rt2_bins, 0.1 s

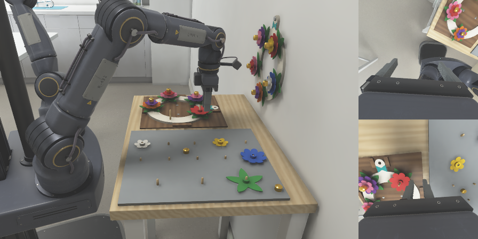R 530 -113 76, 0 0 -100, -31 -95 0, 23. L 299 278 251, 0 0 -100, 0 -100 0, 110. Base. Camera 127 -875 473, 33 82 -47, 93 -37 1

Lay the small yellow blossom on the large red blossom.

0 126 112 127 128 128 128 201 128 128 128 128 128 128 0 128 128 128
